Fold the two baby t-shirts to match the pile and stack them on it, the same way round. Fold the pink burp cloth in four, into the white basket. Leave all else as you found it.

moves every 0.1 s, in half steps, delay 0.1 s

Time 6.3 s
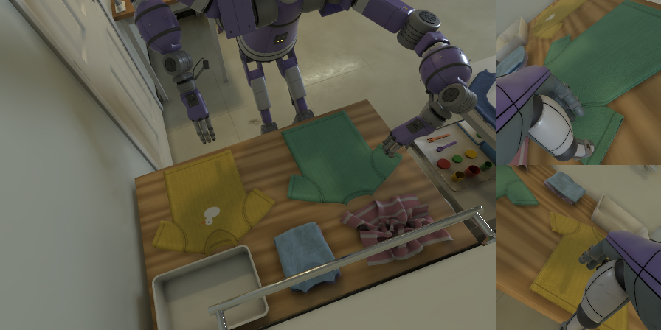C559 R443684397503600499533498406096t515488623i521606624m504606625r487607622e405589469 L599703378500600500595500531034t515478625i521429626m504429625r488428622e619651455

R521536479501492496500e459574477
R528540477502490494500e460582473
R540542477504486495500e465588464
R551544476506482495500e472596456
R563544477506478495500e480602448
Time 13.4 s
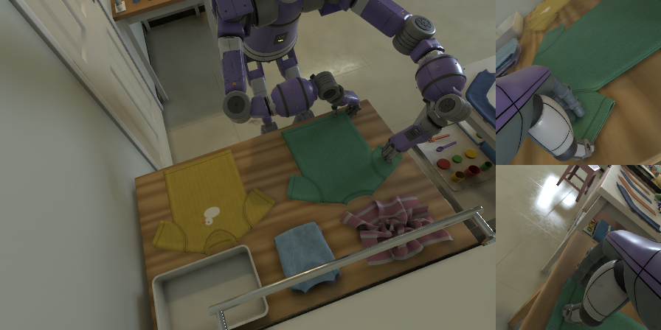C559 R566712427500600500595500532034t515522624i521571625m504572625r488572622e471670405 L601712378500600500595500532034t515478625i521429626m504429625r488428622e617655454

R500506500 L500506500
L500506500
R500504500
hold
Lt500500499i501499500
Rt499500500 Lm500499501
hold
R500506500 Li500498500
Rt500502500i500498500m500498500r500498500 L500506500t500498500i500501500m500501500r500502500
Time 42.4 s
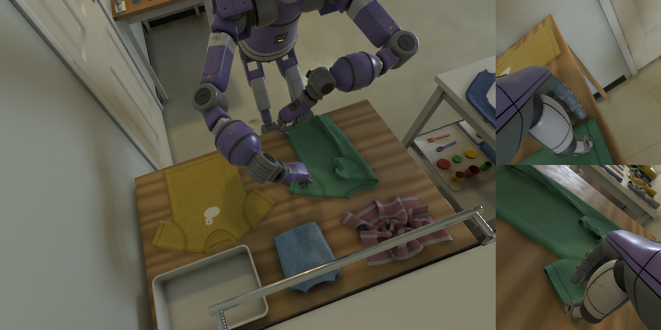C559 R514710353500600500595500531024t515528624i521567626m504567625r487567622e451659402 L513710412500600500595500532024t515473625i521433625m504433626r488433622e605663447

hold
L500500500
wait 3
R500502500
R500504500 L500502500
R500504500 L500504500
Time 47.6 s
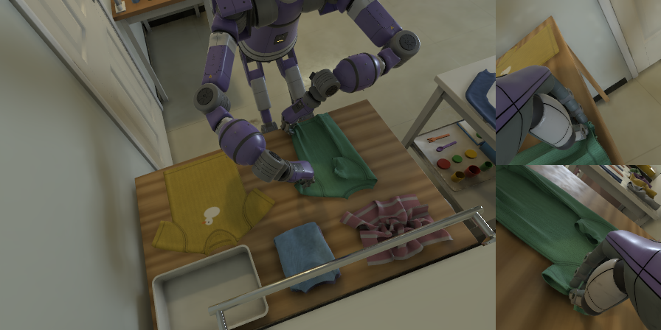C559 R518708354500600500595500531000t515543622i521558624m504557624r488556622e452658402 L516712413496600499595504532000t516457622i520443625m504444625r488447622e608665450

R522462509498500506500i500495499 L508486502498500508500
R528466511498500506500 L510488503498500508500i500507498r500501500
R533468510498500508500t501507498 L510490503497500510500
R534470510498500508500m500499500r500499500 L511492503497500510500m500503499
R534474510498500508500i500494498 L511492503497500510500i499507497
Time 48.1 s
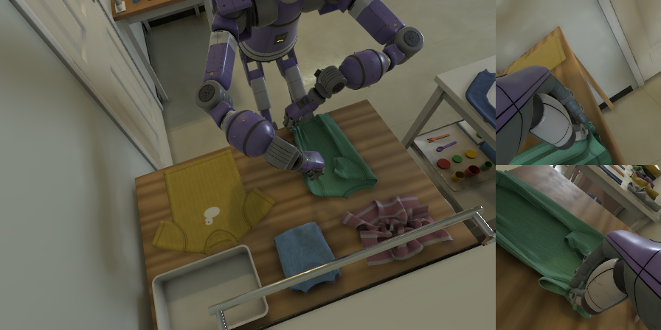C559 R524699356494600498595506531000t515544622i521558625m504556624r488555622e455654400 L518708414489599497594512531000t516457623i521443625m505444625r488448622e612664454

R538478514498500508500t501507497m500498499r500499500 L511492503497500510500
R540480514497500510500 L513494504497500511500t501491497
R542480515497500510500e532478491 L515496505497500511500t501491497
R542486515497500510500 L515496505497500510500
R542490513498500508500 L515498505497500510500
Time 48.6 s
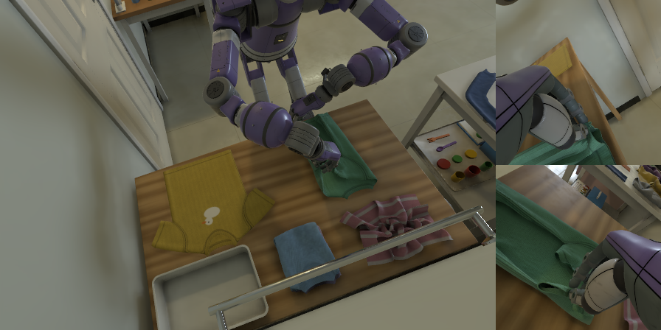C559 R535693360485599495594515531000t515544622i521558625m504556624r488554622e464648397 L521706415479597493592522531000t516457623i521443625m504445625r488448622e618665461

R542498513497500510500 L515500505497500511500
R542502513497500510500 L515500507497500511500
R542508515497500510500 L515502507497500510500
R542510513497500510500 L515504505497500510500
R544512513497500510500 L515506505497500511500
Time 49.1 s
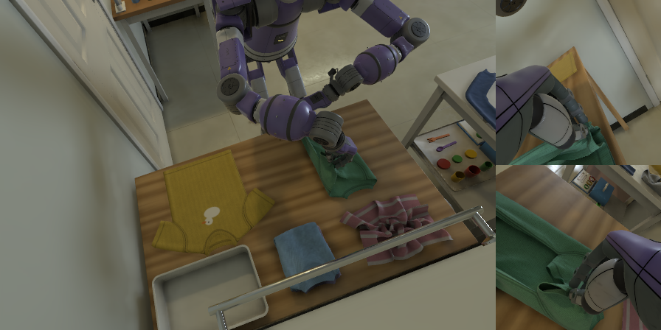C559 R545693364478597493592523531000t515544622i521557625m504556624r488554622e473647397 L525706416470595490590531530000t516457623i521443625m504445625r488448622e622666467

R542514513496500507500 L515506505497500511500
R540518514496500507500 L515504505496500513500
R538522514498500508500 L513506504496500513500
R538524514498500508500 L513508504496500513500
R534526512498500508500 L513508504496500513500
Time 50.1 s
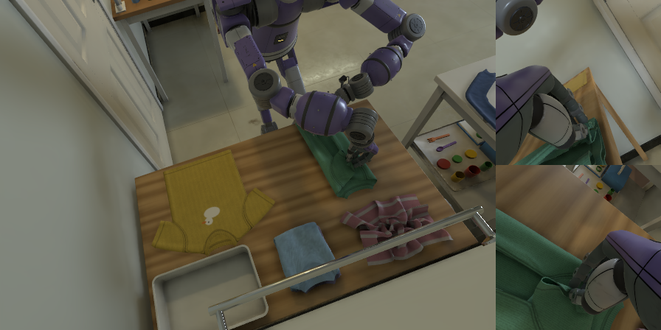C559 R562705370465593488588537530000t515544622i521557625m504556624r488554622e495649402 L531710418449584483580554527000t516457623i521443625m504445625r488448622e625672483

R508514502 L504506501498500506500
R502506501
hold
hold
hold
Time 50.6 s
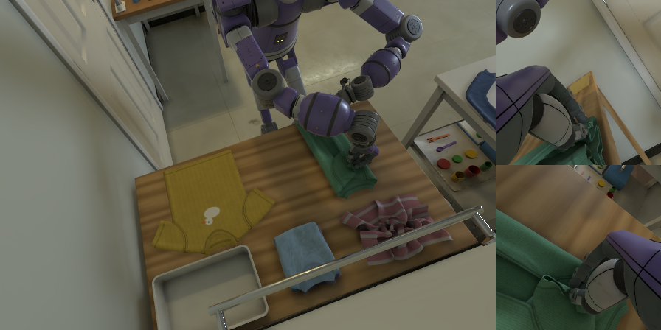C559 R563708370464593488588537529000t515544622i521557625m504556624r488554622e498650403 L531711418446582482578557526000t516457623i521443625m504445625r488448622e625675485

hold
hold
R500498500
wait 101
Rt501505498m500499500 L500498500t501493498i500507498m500502499
Rt501498501i499499500m500502501r500504500 L500498500499500502500t500500499i500503499m500499500r500496500
R502498501t500490502i500503500m500505501r500508500 L502498501t500508501i500497500m500495500r500492500
Rt500489502i500503501m500505501r500507500 Li500498500m500497500
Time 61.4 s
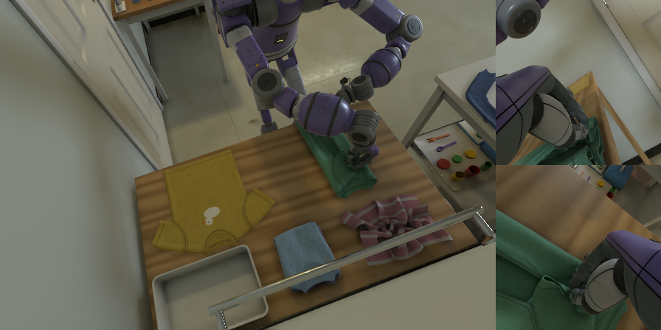C559 R563708370464593488588537529000t515543622i521557625m504557624r488556622e498650403 L531710418445582482578557526000t516458623i521443625m504444625r488446622e625675486

R504498501t500487502i500507501m500507501r500508500 L505498504t499512502i500493501m500493501r500492500
R506496502t500494501i500503501m500503501r500503500 L509496505t499506501i500497500m500497500r500496500
R511492503t500494500i500505500m500504500r500505500 L513492504t500506500i500495500m500495500r500495500
R511486503t500499500i500501500m500501500r500501500e510484501 L513488504t500502500i500498500m500498500r500498500
R511478503501502498500t500497500i500503500m500503500r500503500 L517480505501498496500t500504500i500496500m500496500r500496500
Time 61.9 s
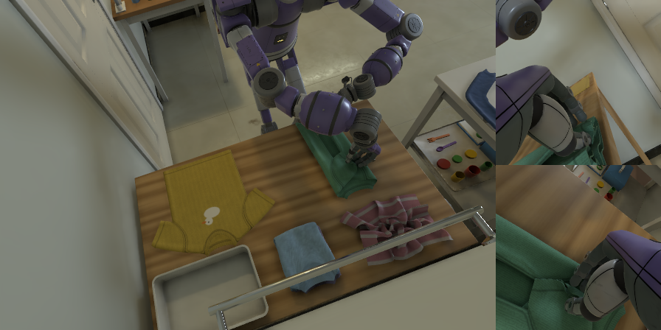C559 R565706371464593489588537530020t515529624i521564626m504564625r488565622e500648403 L534709419445582482578557526018t515469624i521437625m504437625r488436622e626673488

R507472504501504496500 L521474506502496492500
R503474505501506496500 L519478506502494492500
R496478501501506496500 L515484505502492492500
R489474503502510494500 L517484505503488490500
R482468505502514492500 L521480506506484487500
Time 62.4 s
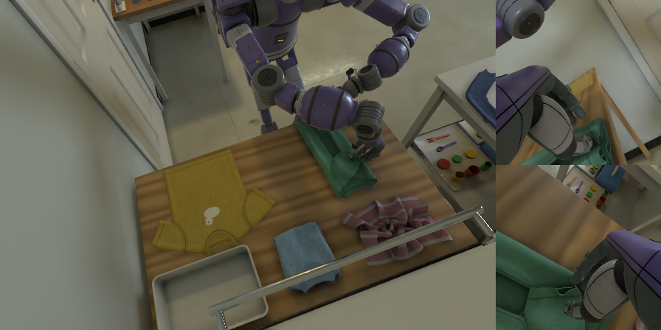C559 R566701372466594490590535526024t515527624i521566626m504566626r488567622e498646402 L538704421451585481580553530024t515472624i521434625m504434625r488433622e630667489

R474468509500516492500 L522478509508480486500
R467472513501518490500 L525478508509478484500
R455480518503520489500 L523484507509478484500
R446490521503522489500 L519490506509478484500e508478507
R434494526502524488500 L518492503508478486500e505484504
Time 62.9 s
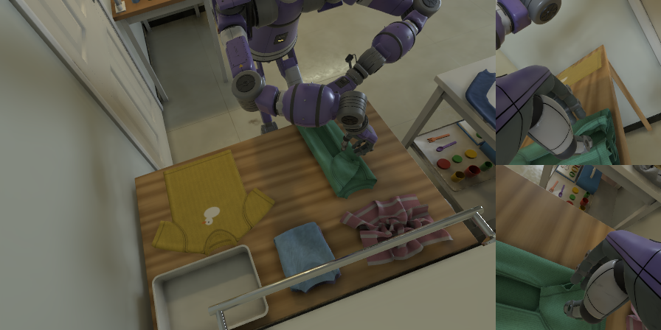C559 R559693375474596496596527513024t515527624i521566626m504566626r488567622e481646398 L545699423466592480579539547024t515473624i521434625m504433625r488433622e635657492

R426494532502524488500e388508504 L516494503510478486500
R419496540502526488500 L516494503510478486500
R423498546502524488500 L513496504512478487500
R432498551499524489500 L512496502512478487500
R440500555499524489500 L511498499512478489500
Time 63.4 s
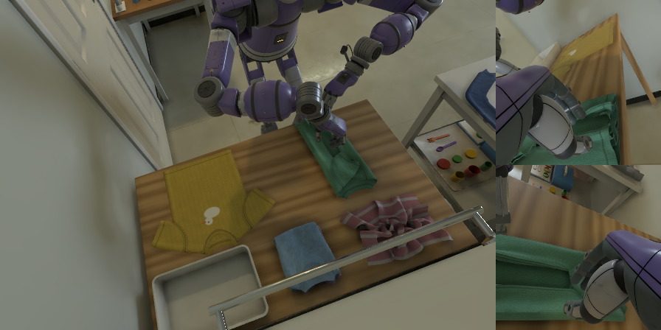C559 R540692384485599501598515490024t515527624i521566626m504566626r488567622e452650399 L550698424482597483571525566024t515473624i521434625m504433625r488433622e635655493

R451504558499524489500 L511500499512478489500
R461510559498522491500 L508502500512478489500
R467520561500522494500 L509504498512478489500
R468526565500522492500 L507506498511478491500
R473526563498520491500 L507508498511480493500
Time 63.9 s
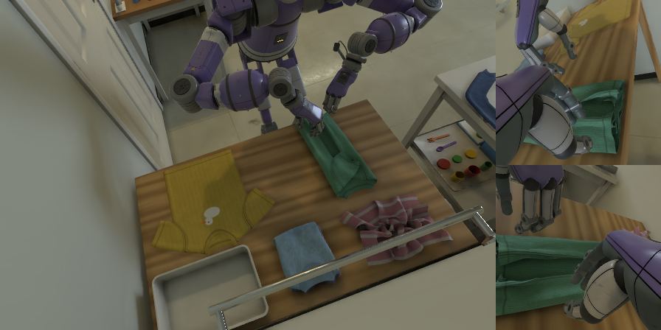C559 R527694399494600501595506469024t515527624i521566626m504566626r488567622e433653407 L553698424494600492558510581024t515473624i521434625m504433625r488433622e634657488

R477524554497516495500e470512522 L502508499510484495500
R483522543499512498500 L503506497508486494500
R488516532499508498500 L503504497506490495500
R495508517501504498500
hold
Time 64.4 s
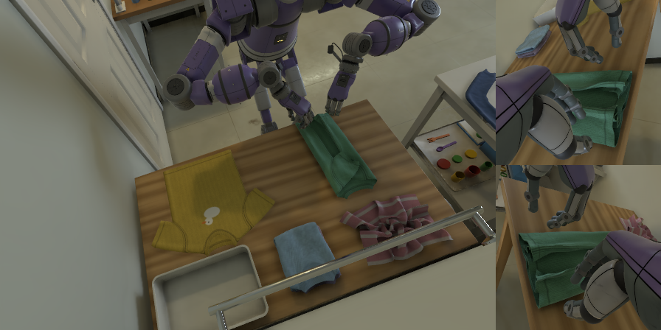C559 R522700412500600500590500456024t515527624i521566626m504566626r488567622e425657413 L554700424500600500545500589024t515473624i521434625m504433625r488433622e632659482

hold
hold
R502504501 L498506501
R503510503 L495512503
R505518506 L493518504
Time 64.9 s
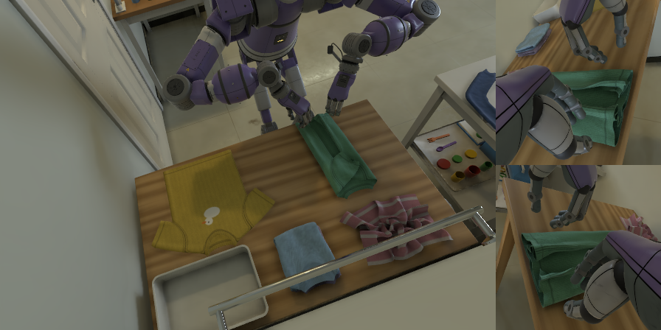C559 R522700413500600500590500456024t515527624i521566626m504566626r488567622e425657414 L554700424500600500545500589024t515473624i521434625m504433625r488433622e631659482

R506522508498502499500 L490522505
R507528511 L490528505
R506530508 L490530505
R505530506 L493528504
R503526505 L495526503
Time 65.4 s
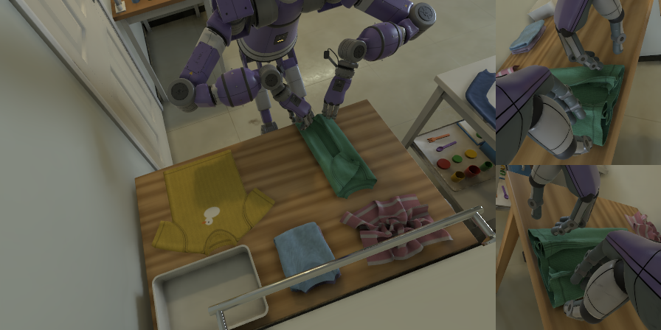C559 R523707415500600500589500455024t515527624i521566626m504566626r488567622e427663415 L552707425500600500545500589024t515473624i521434625m504433625r488433622e629664482

R503520505 L497522503
R501514502 L498516501
R500508500
hold
hold
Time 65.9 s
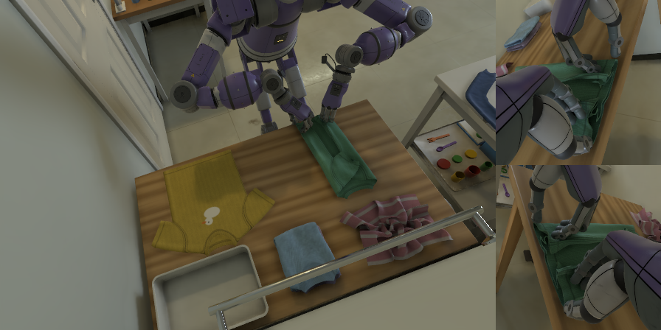C559 R524711416500600500589500455024t515527624i521566626m504566626r488567622e427664415 L551712425500600500545500589024t515473624i521434625m504433625r488433622e629666483

hold
L500502500
R500502500
R500504500 L500504500
R500506500 L500506500
R500506500 L500506500
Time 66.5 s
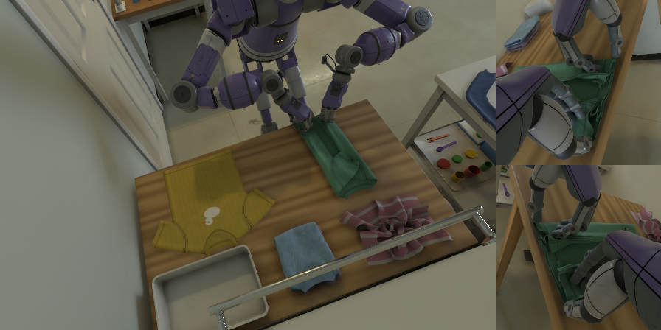C559 R524712416500600500589500455024t515527624i521566626m504566626r488567622e427665416 L551712425500600500545500589024t515473624i521434625m504433625r488433622e629666483

R500506500 L500506500
R500506500
R500506500
R500506500t500502500i500499500m500498500r500498500 Lt501497500r500504500
Ri500499500 L502506501t501491498i500503499m500502499r500505500
Ri500499500r500498500 Lt502485496i500507498m500504499
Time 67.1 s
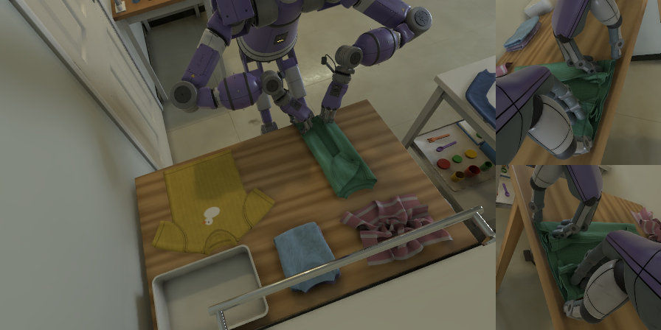C559 R524713416501600499589499455023t515527624i521565625m504566625r488567622e427665416 L551712425500600499545501589023t515472624i521434625m504434625r488434622e629667483

Lt501485495i500508498m500504499
R500506500t500503500i500499500m500499500r500496500 L500504500t501490497
Rt501510498i500495499m500497499r500495500 L501504498t500495499i500504500m500502500r500502500
Rt501516495i500492498m500495498r500495500 L501504498
Ri500492498r500496500 Lt500498500i500503500m500502500r500503500
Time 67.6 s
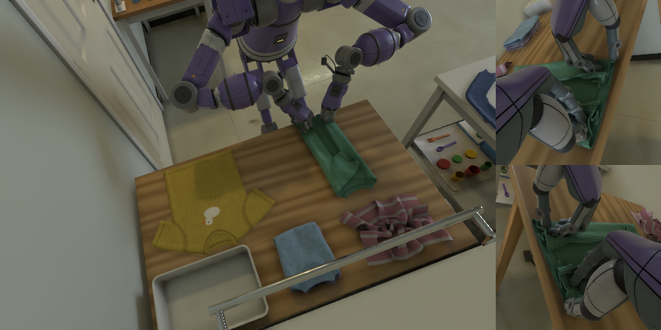C559 R524713416501600499589499455016t515532624i521563625m504563625r488562622e427665416 L551713425500600500545500589000t517455620i521442623m504438624r488438622e628667483

R501504498t501510496i500494498m500496499 L502506501t500497499i500503499m500502500
Ri500496499 Li500503499m500502500r500503500
Rt500504499r500499500 L502504501t500499500i500502500
R500504500r500499500 Lt499513504i500496502m500498502r500497500
Rt500502500r500498500 L500506500i500495502
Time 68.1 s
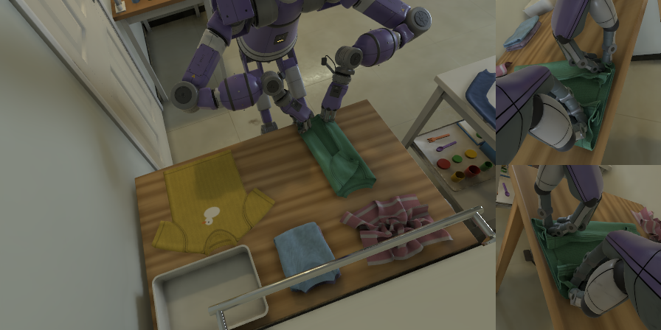C559 R524713415500600499589499455000t516543621i521557624m504558624r488558622e427665416 L551713425500600499545501589000t516457621i521443624m504441624r488442622e628667483

R500500500t500501500i500498499 L500500500500500500500i500494503
Ri500498500 Li500493503
Lt500502501i500493503m499498501
Lm500499500
Ri499497499m500499500r500499500 Li501494501
Rt500500501i500499500m500500501 Li501494501
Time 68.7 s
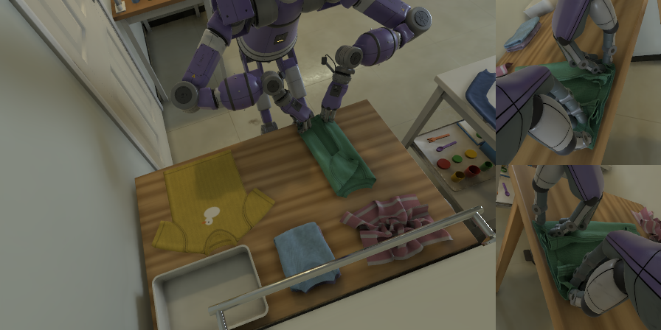C559 R524713415500600500589500455000t516542622i521557624m504557624r488556622e427665416 L551712425499600499545501589014t515468625i521439626m504438625r488438622e629667483

Rt500497501i500500501 L501502498
Rt500496501i500501500r500499500 L501496498
Rt500497501i500501500r500498500 L501492498502498499500t500503500i500492501m500497500r500497500
Rt500497501 L501492498i500493500
Ri500501501m500500501 L501492498t500504500i500495499m500496500r500496500
Rt500498501 L500496500t500504500i500499499m500496500r500496500
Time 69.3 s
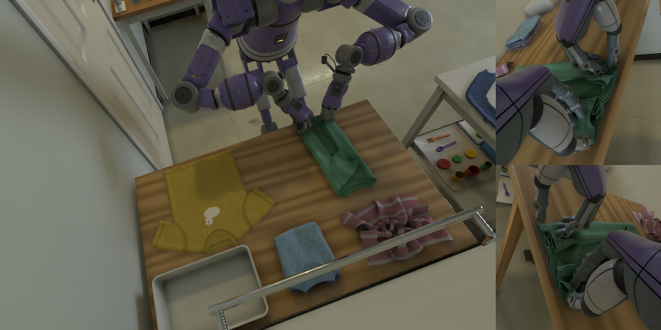C559 R524713415500600500589500455005t515538623i521557624m504558624r488554622e427665416 L551711425500600500544500590023t515471625i521431626m504435625r487435622e628666482

Ri500502501m500501501 Li500502499
hold
Ri500501500 Lt500503500i499500500m500498500r500497500
L500502500i500499500
Ri500501501 L500504500
L500508500
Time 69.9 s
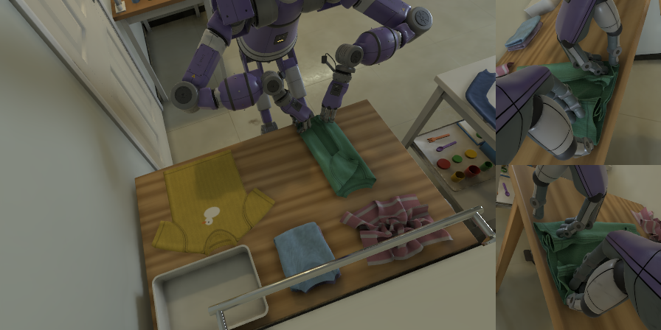C559 R524713415500600500589500455006t515536624i521557624m504558625r488554622e427665416 L551711425500600500544500590029t515475624i521431625m504431625r487430622e628666482

L500508500
Rm500499500r500499500
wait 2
Rt500504499i500499500m500499500
R500504500t501511497i500495498m500497499 L500504500
R500506500t502518494i500491497m501495498 L500506500
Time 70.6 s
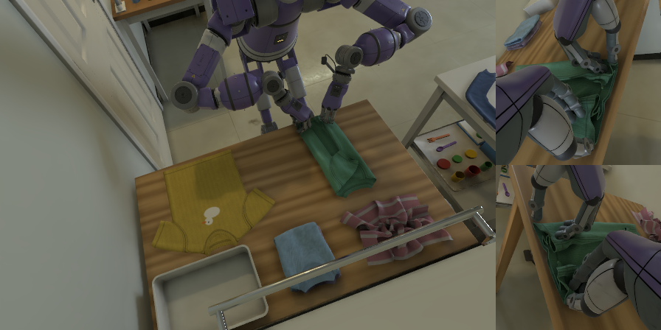C559 R524713415500600499589499455003t515538624i521556625m504557625r488553622e427665416 L551712425500600500544500590030t515476624i521431625m504431625r487430622e628667483

Rt502518493i499490496m501494498r500499500 L500506500i500499500
Ri499490496
Rm500495498
R498506499t502517493 L502506501
Li499499501
hold
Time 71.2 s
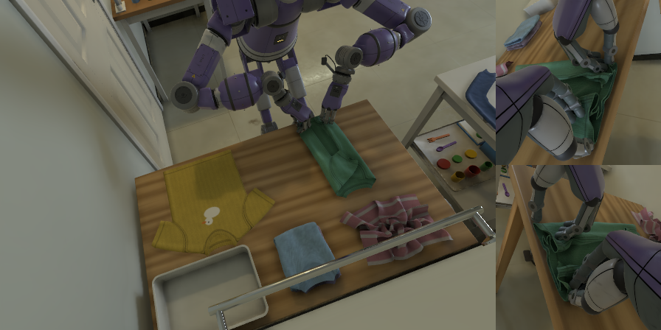C559 R524713415501600499589499455000t515542623i521556625m504555625r488552622e427665416 L551712425500600500545500590030t515476624i521431625m504431625r487430622e628667483

Ri500489496r500499500 Lm499499500
Lt500497500i500501500m500501500r500504500
L501508498501500498500t501490498i500505499m500503499r500507500
Lt501484496i500508498m500505499
L502506499i500508498
Lt501487496i500509498m500505499r500502500
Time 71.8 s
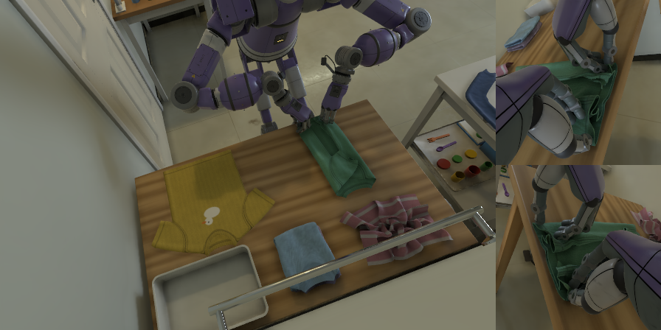C559 R524713415501600499589499455000t515542623i522555625m504555625r488551622e427665416 L551713424500600499545501589014t516464622i520436624m504435624r487436622e628667483

Lr500502500
L500506500t501492498i500506499m500504499r500503500
L501506498i500504499r500503500
Lt500499500i500503500m500502500r500503500
Lt499503502i500500501m500501501r500503500
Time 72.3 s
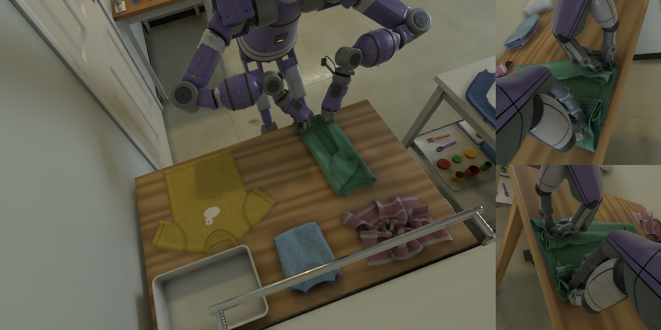C559 R524713415501600499589499455000t515542623i522555625m504555625r488551622e427665416 L551713424500600500545500589000t517454619i521444623m504440623r487440622e628667483

Lt500501501i500502500m500501501
L500506500i500501500r500502500
Lt501494498i500504499m500503499r500502500
L501506498t501493498i500504499
Lt501491496i500506498m500503499
R500508500 Lt501491496i500506498m500503499r500501500
Lt501491496i500507498r500502500
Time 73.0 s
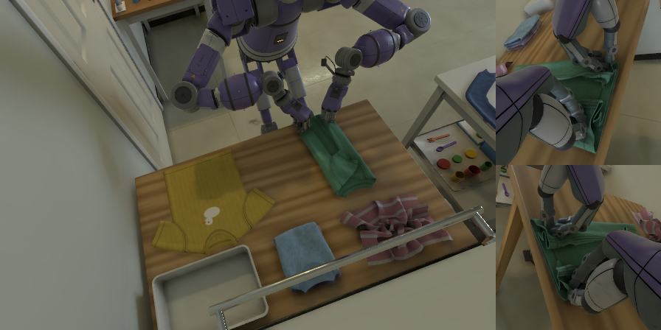C559 R524713415501600499589499455000t515542623i522555625m504555625r488551622e427665416 L551713424500600500545500589000t516454620i521445623m504445623r487444622e628667483

R499506502m500495498 L501506498
Lt502491497i499507498m500501500
R501500498500500500500 L500500500500500500500t500506504i500498502m500499503r500505500
Lt500505504i500499502m500500503r500506500
Lt500503503i500500502m500501502r500506499
R500502500 Lt500498501i500502501m500504500r500504499
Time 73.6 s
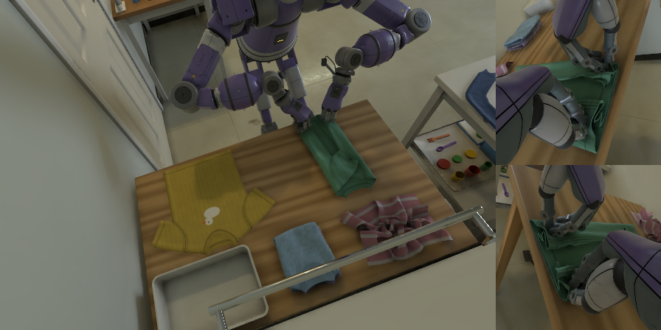C559 R524713415501600499589499455000t515543623i522555625m504554625r488550622e427665416 L551713424500600499545501589000t515459624i521446625m504445625r487450622e628667483

Lt500496500i500503501m500505500
Lt500495500i500504500m500505500
Lt500494499i500505499m500505500
Lt501491497i499505498m500502499
Lt502482493i499510496m501504497
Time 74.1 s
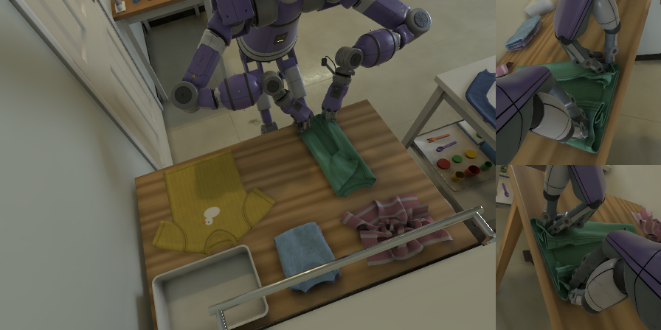C559 R524713415501600499589499455000t515543623i522555625m504554625r488550621e427665416 L551713423500600499545501590000t514458626i521449626m504451626r487453621e628667482

Lt503475489i498514494m501506496
Lt503476490
hold
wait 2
L502496501501504498500t504479492m500505498r500499500
L504488501502510501500t503488496i503509497m500502499r500497500
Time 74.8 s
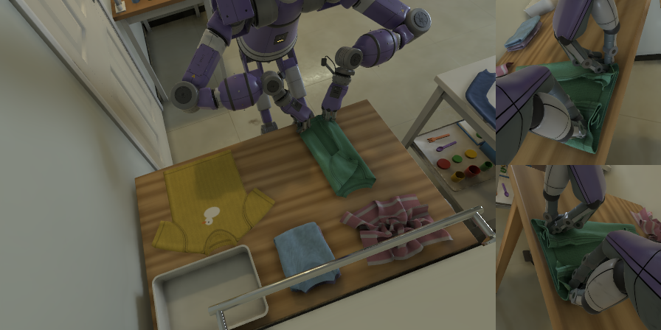C559 R524713415501600499589499455000t515543623i522555625m504554625r488550621e427665416 L551713424500600499545501589000t513456625i517448626m504451625r487453621e628667482

L504480501499516502500t502504499i503498499m500493500r500490501
L505478504498524501500t502503500i503498500m500497500r500495500
L507480504495528503500t501508499i501494499m500492500r500492500
L508486507497528503500t501503500i501498500m500498500r500498500
L510494507497526503500t501507500i500494500m500493500r500493500
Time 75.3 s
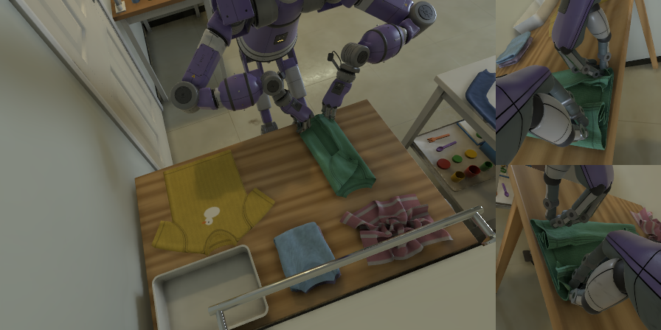C559 R524713415501600499589499455000t515543623i522555625m504554625r488550621e427665416 L552708424499600498559502581000t514460624i521446626m504446625r487446621e631662484

L508500507497524503500t500503500i500497500m500498500r500497500
L505508506497516503500t500508500i500492500m500492500r500492500
L503512505497508503500t500509500i500491500m500492500r500491500
L501516502r500493500
L502516501m500496500
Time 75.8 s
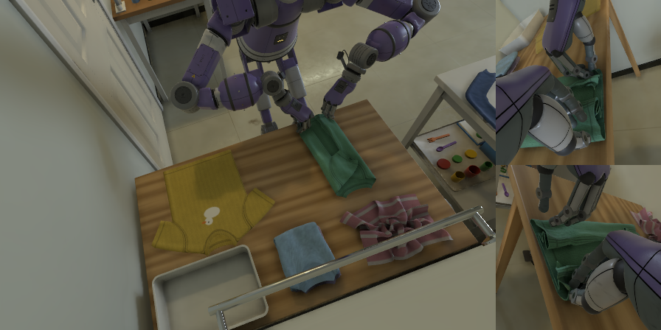C559 R524713415501600499589499455000t515543623i522555625m504554625r488550621e427665416 L553709426496600495572506569018t515469624i521437625m504437625r487436622e633659489

L500516500r500499500
L500512500
hold
L500502500
hold
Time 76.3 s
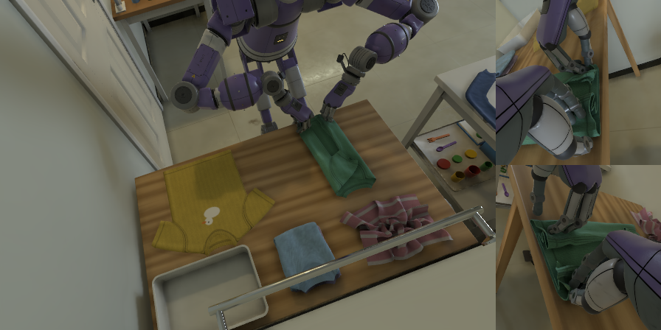C559 R524713415501600499589499455000t515543623i522555625m504554625r488550621e427665416 L554712426495600495572507569026t515473624i521433625m504433625r487432622e633660489

hold
L500502500
L500504500
L500506500
L498506499
L498506499
L500508500
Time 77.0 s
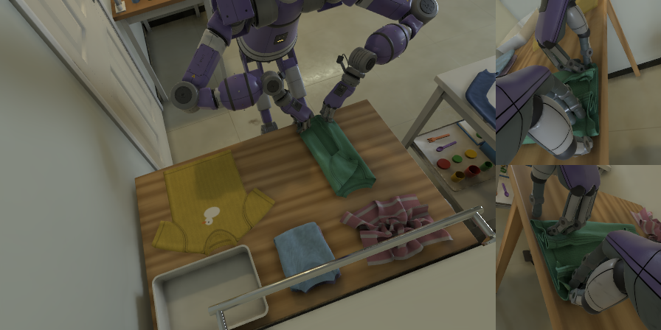C559 R524713415501600499589499455000t515543623i522555625m504554625r488550621e427665416 L553713426495600495572507569026t515473624i521433625m504433625r487432622e633661489

Lt500498500i500501500r500504500
L500506500t501492498i500504499m500502499r500506500
Lt502485496i500508498m500504499r500505500
Lt502480494i500510497m500505498
Lt501489497i500506498m500503499
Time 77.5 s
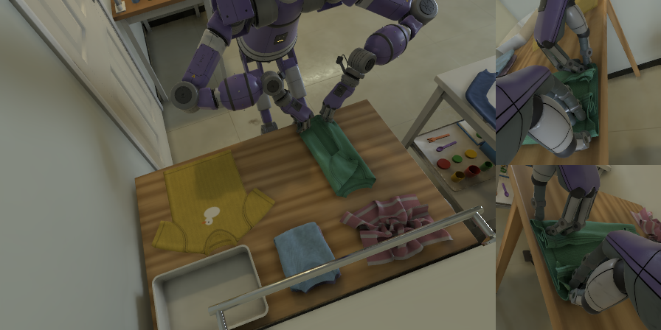C559 R524713415501600499589499455000t515543623i522555625m504554625r488550621e427665416 L553713426495600495572507569012t516463622i521438624m504435624r487438622e633661489

L501502498t501491497i500506498m500504499r500502500
L499502498t500497499i500503500
L500504500t500499500i500502500m500502500r500502500
L500504500t499503502i500500501m500501501r500502500
Lt499505502i500498501m500500501r500502500
L500506500t499506503i500498502r500502500
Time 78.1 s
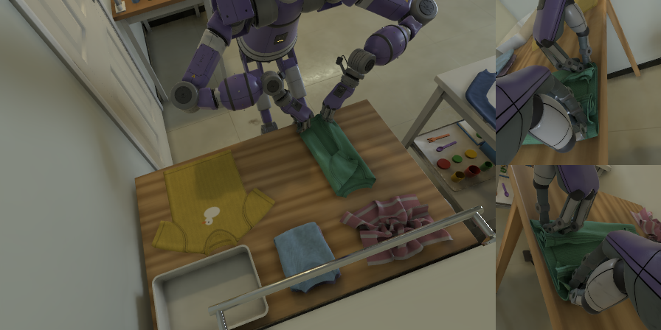C559 R524713415501600499589499455000t515543623i522555625m504554625r488550621e427665416 L553714426495600495572507569000t516457621i521444623m504440623r487441622e632661489

Lt499506503i500497502r500502500
Lt500505502m500499501
Lt500507502i500495501r500499500
Lt499510503i500494502m500499502r500496500
L500506500t499511503i500493502
Lt499508503i500495502m500497502r500501500
L500508500t500498500i500501500m501500500r500505500
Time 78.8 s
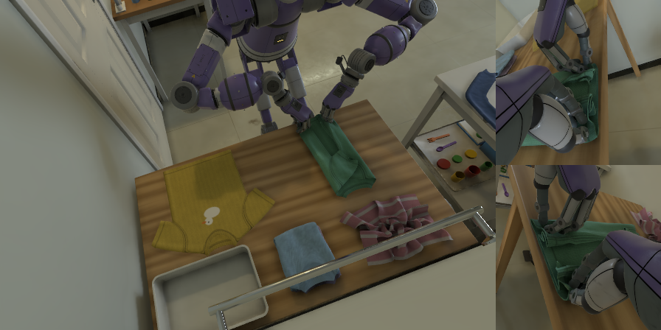C559 R524713415501600499589499455000t515543623i522555625m504554625r488550621e427665416 L553713425495600495572507569005t515461622i521442624m504441625r487439622e632661489

Lt501490497i500505498m500502499
L500506500t501487496i500507498m500503499
L500506500t502487495i500507498m500504499
Li500507498r500501500
L500506500t502491496m500503499r500502500
Li499508497
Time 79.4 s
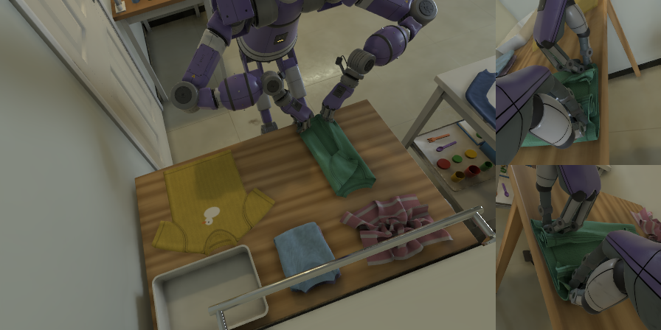C559 R524713415501600499589499455000t515543623i522555625m504554625r488550621e427665416 L553713425495600495572507569000t515453620i521445624m504444623r487444622e632661489

L500506500t502491496
L500506500t502490496m500502500
hold
Lr500501500
Li500508498
Lm500502499
Li500508497
L500508500t503489495i499508497r500501500
hold
Li499508497
hold
L502506501
R500500500 L502504501
R501496498 L501500498
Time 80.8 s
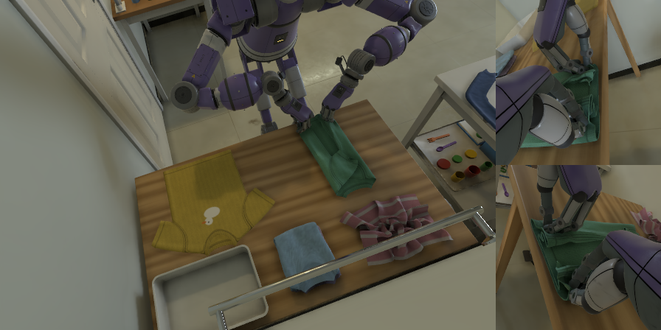C559 R524713415501600499589499455000t515543623i522555625m504554625r488550621e427665416 L552713425495600495572507569000t514453621i521446624m504446623r487447622e632662488

R501492498 L501496498
R501490498 L501492498
R501488498 L501488498502498499500
R501488498502500501500 L501486498
R501488498 L500484500
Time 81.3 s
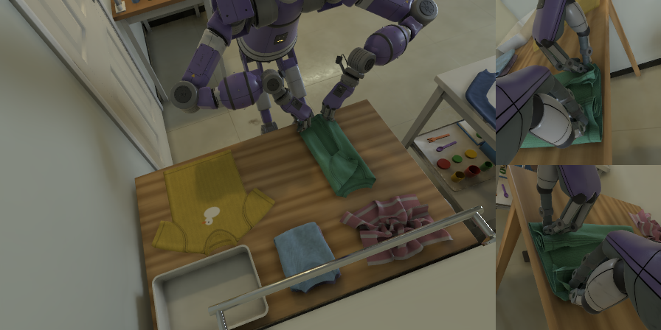C559 R525710415500600500589499455000t515543623i522555625m504554625r488551622e427664415 L552711425496600496572505569000t514452621i521445624m504446623r487447622e632661487

R501490498 L500486500
R502490501 L501488498t501508504i500499501m500498502r500503500
L501492498t501505504i500502501m500501502r500505500
R500498500 Lm500502502r500501500
Lt500500501i500505500m500504501
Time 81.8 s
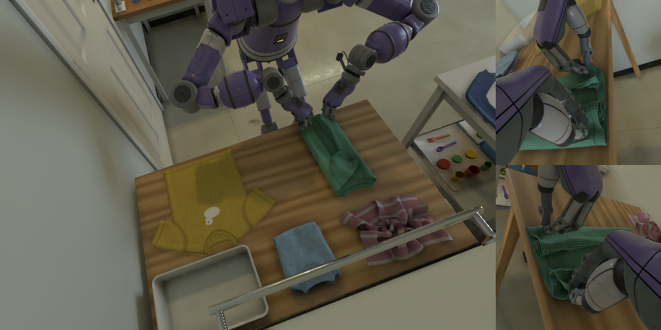C559 R525708415500600500589500455000t515543623i522555625m504554625r488551622e428663414 L553708424496600496572506569000t515458625i521446626m504446625r487451622e632660487

R500500500 L500500500t501494498i500504499m500501499
Lt501486495i500508497m500503498
Lt501488495i500506497m500501498
L500498500500498500500t501495498i500504498m500501500r500499500
L500498500500494500500t501507501i500497500m500495501r500494500
L501496498500492500500m500497501r500495500
